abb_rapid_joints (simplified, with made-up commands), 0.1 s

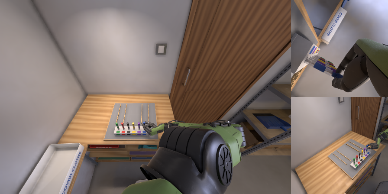R joints -42 50 91 51 -52, 337 -346 130, 100 0 -8, 0 100 2, 4, tips 15 32 125, 16 59 126, 6 44 72, -10 40 64. Torso joints 800. Base. Head -51 44. Camera 102 -64 759, 45 -56 -69, -78 -63 0
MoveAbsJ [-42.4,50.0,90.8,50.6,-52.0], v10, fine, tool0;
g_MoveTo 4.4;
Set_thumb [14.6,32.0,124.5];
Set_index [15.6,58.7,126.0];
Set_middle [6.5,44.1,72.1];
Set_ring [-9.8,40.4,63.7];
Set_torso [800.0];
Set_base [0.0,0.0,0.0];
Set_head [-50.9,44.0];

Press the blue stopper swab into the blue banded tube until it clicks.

MoveAbsJ [-42.3,49.2,91.0,49.8,-52.4], v40, fine, tool0;
g_MoveTo 0.5;
Set_thumb [14.8,35.5,124.6];
Set_index [15.8,55.6,125.9];
Set_middle [6.4,44.0,71.9];
Set_ring [-9.8,40.4,63.6];
Set_torso [798.8];
